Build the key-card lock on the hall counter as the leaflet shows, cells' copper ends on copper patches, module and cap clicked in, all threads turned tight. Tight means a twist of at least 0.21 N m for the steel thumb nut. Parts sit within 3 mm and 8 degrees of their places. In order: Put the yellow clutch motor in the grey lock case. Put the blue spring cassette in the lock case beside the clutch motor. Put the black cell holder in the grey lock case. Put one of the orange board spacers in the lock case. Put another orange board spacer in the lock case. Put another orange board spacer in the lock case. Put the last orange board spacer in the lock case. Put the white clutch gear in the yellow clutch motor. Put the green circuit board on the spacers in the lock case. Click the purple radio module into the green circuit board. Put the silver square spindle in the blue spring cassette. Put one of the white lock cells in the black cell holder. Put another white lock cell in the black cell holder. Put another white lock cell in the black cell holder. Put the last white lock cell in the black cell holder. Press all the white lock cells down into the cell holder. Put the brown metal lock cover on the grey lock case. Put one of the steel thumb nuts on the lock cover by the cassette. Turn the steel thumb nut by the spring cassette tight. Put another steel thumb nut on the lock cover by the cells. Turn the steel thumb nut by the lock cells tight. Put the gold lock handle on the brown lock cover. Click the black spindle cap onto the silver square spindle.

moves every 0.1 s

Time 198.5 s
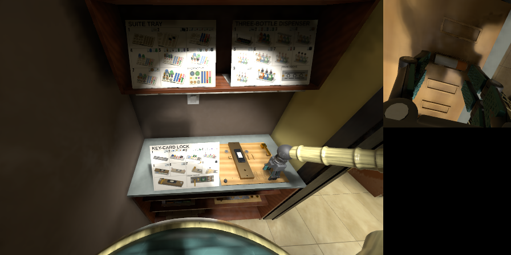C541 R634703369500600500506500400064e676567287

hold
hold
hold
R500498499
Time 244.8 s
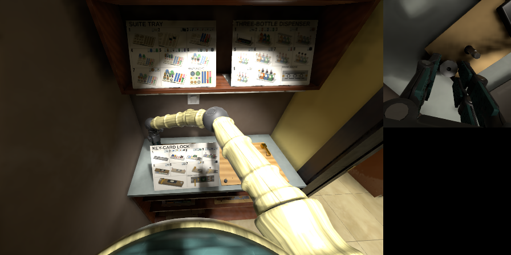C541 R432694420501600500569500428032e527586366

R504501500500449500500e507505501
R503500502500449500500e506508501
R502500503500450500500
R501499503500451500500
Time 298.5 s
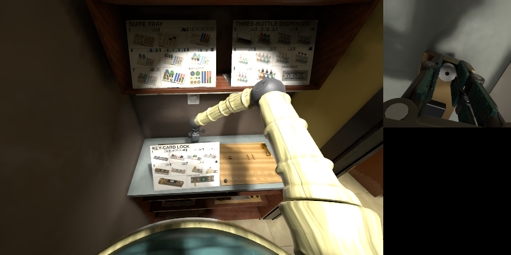C541 R506695425500600500503500400025e571555367

R501500499500556499500
R501500499500557499500
R501500499500557499500e474484498
R501500498499556499500
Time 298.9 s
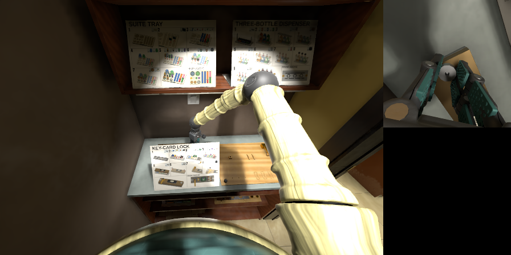C541 R506695426500600500427500432025e562549367

R501500498499556499500
R501500498499557499500e472488497
R501500498499557499500
R501500498500557499500
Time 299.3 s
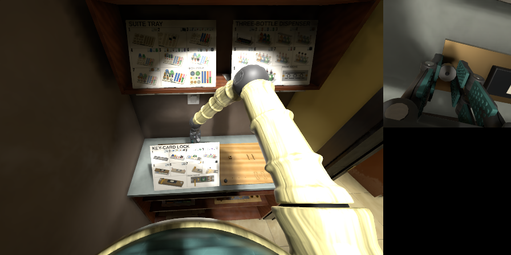C541 R506695426500600500401500511025e551543365

R501500498500557499500e469490495
R500500498500556499500
R500500498499557500500
R500500498499551500500
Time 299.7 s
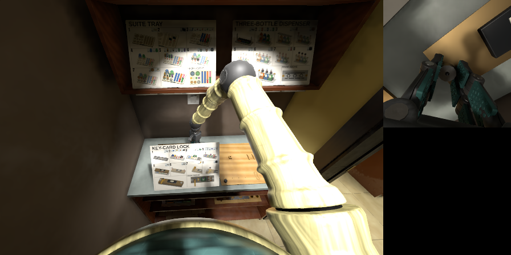C541 R507695425500600500444500583025e537540363

R500499498500542499500
R500499498500529499500
hold
hold
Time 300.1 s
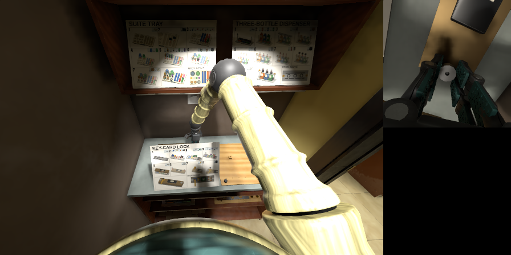C541 R507695425500600500484500599025e530538361

R500499499499500500500
hold
hold
R499499499500500500510
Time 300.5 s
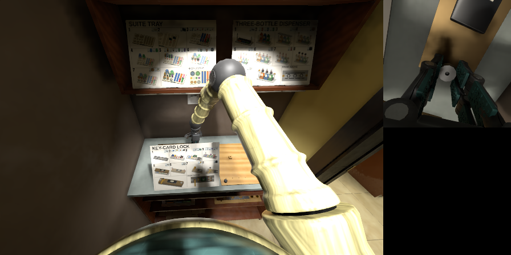C541 R507695425500600500485500599025e530538361

R499499499500500500507
hold
hold
R500501500499492500500e507502502
